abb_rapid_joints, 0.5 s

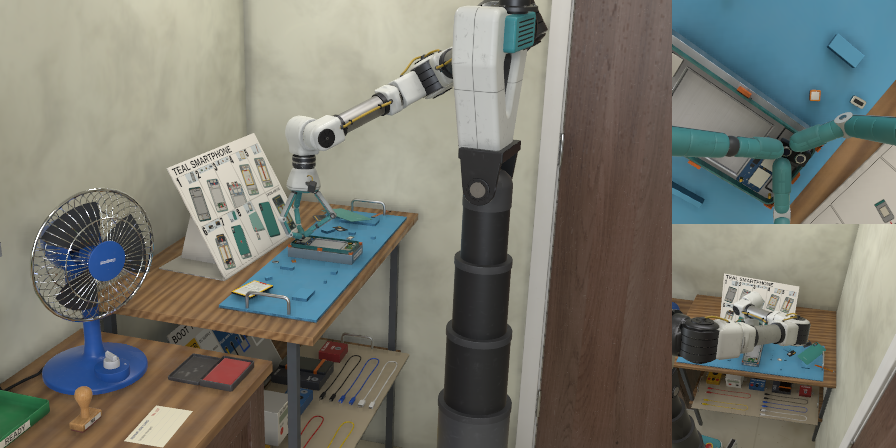R joints 59 40 -92 98 65 -70 47, 528 -158 39, -1 7 -100, 97 24 0, 9, tips 0 -7 165, 12 5 168, -11 4 168. Torso joints 547. Base. Camera -507 1681 809, 43 -84 -32, -89 -46 1
MoveAbsJ [59.2,40.1,-91.8,97.8,65.3,-69.5,47.3], vmax, fine, tool0;
g_MoveTo 8.9;
Set_thumb [0.0,-7.3,165.3];
Set_index [12.0,5.1,167.6];
Set_middle [-11.4,4.5,167.6];
Set_torso [547.2];
Set_base [0.0,0.0,0.0];

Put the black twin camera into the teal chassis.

MoveAbsJ [58.3,39.1,-91.2,96.1,64.7,-69.2,53.2], vmax, fine, tool0;
g_MoveTo 0.0;
Set_thumb [0.0,-5.3,164.3];
Set_index [3.0,2.0,163.4];
Set_middle [-1.3,0.7,161.7];
Set_base [0.0,-0.1,0.0];
